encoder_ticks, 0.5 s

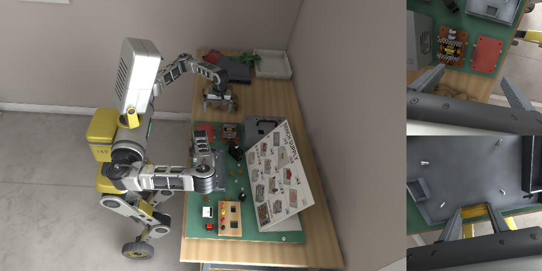R joints 100 8 -110 109 -87 69 -82, 324 24 861, 0 0 -100, 1 -100 0, 49. L joints 92 57 -74 110 98 -107 -36, 404 252 1018, 0 0 -100, -100 0 0, 110. Torso joints 374. Base. Camera 315 -741 1988, 2 64 -76, 100 3 5
3183,2140,792,3288,1062,2833,1116,49,3100,2700,1209,3297,3161,831,1640,110,374,0,0,2048

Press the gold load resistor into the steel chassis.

3167,2135,778,3279,1045,2821,1117,39,3099,2699,1209,3294,3161,831,1638,110,374,0,0,2048
